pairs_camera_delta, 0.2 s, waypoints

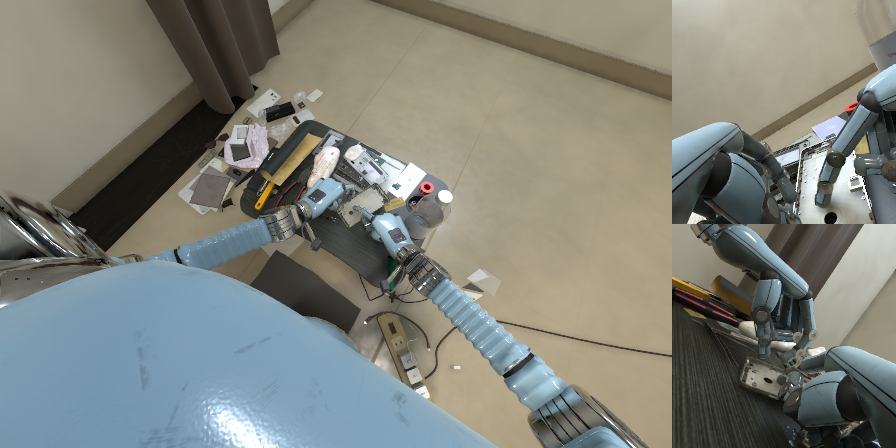R 103 15 696, -19 21 96, -35 -93 13, 0, tips 34 119 86, 31 167 127, 6 63 69, -9 58 62, -21 58 56. L 25 -68 690, 28 28 92, -59 80 -7, 0, tips 16 -74 126, 21 -105 128, 1 -70 81, -12 -63 72, -22 -60 63. Camera 925, 0 -36 -93

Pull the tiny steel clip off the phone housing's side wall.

R: position x=+4 y=+10 z=+13 rotation rx=-3.8 ry=+2.2 rz=-0.4 thumb thumb_x=+0 thumb_y=+0 thumb_z=+1 index index_x=-4 index_y=-19 index_z=+10 middle middle_x=+0 middle_y=+0 middle_z=+0 ring ring_x=+0 ring_y=+0 ring_z=+1 little little_x=+1 little_y=+0 little_z=+0 | L: position x=+0 y=+0 z=+1 rotation rx=-0.1 ry=-0.1 rz=-0.1 grip=+1 thumb thumb_x=+1 thumb_y=-1 thumb_z=+0 index index_x=+0 index_y=+3 index_z=-1 middle middle_x=-1 middle_y=+0 middle_z=+1 ring ring_x=+0 ring_y=+0 ring_z=+0 little little_x=+2 little_y=+0 little_z=+0
